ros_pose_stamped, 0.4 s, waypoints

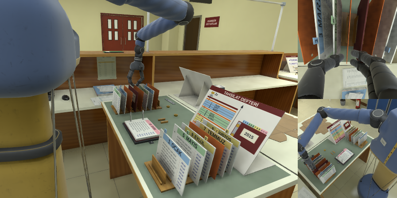R 747 -452 967, -4 13 -99, -27 95 13, 17, tips 0 -21 177, 15 19 178, -15 19 178. Base. Camera -664 -378 1333, 94 -12 -33, -12 -99 3
pose: {position: {x: 0.7473, y: -0.4524, z: 0.9671}, orientation: {x: 0.137, y: -0.988, z: -0.065, w: 0.009}}
gripper: {position: 0.0172}
thumb: {thumb_x: 0.0000, thumb_y: -0.0207, thumb_z: 0.1765}
index: {index_x: 0.0152, index_y: 0.0189, index_z: 0.1778}
middle: {middle_x: -0.0152, middle_y: 0.0190, middle_z: 0.1780}
base: {forward: 0.0000, left: 0.0000, turn_left: 0.000}

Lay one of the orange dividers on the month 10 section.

pose: {position: {x: 0.7476, y: -0.4519, z: 0.9594}, orientation: {x: 0.133, y: -0.989, z: -0.067, w: 0.011}}
gripper: {position: 0.0021}
thumb: {thumb_x: 0.0000, thumb_y: -0.0123, thumb_z: 0.1765}
index: {index_x: 0.0152, index_y: 0.0122, index_z: 0.1778}
middle: {middle_x: -0.0152, middle_y: 0.0107, middle_z: 0.1780}
